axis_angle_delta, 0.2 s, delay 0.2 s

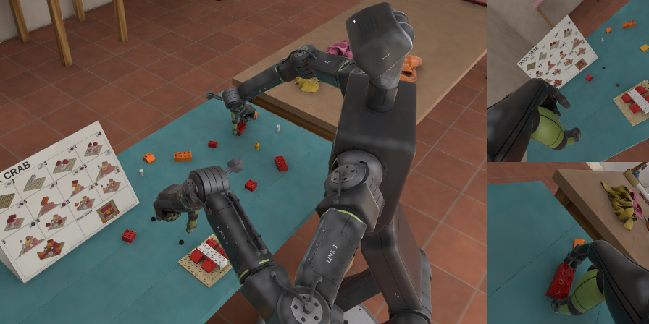R 481 -514 23, 0 0 -100, -14 -99 0, 61, tips 15 7 124, 24 84 126, 6 83 126, -10 40 66, -22 39 60. L 401 287 335, 0 0 -100, -90 44 0, 22, tips 15 -21 124, 15 -73 125, 6 -44 74, -10 -40 66, -22 -40 59. Base. Camera 93 977 1164, 18 -74 -65, -96 -27 4

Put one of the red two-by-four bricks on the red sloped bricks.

right position: 0.0 0.1 1.4; rotation: -0.15 -0.64 0.76 0.3; gripper: 4.3; thumb: 0.1 3.0 -0.4; index: -0.1 -1.3 -0.1; middle: 0.0 -1.4 -0.3; ring: 0.0 0.0 -0.3; little: 0.1 0.0 -0.3
left position: 0.0 0.0 0.0; gripper: 2.3; thumb: 0.0 0.0 0.0; index: 0.0 0.0 0.0; middle: 0.0 0.0 0.1; ring: 0.0 0.0 0.0; little: 0.0 0.0 0.0
base: 0.0 0.0 0.0
